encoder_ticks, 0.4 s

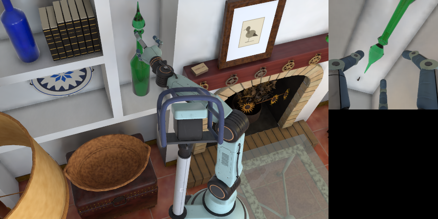R joints -48 -1 86 -88 28 -8, 520 366 914, 93 35 -11, -35 93 -1, 97, tips 0 -57 146, 49 28 147, -49 28 147. Torso joints 201. Camera -606 351 2007, 56 -5 -83, -4 -100 3
1500,2037,3032,1043,2361,1956,97,0,-57,146,49,28,147,-49,28,147,201

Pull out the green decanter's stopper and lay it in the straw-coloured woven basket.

1523,2077,2981,1068,2340,1931,98,0,-57,146,49,29,147,-49,29,147,201
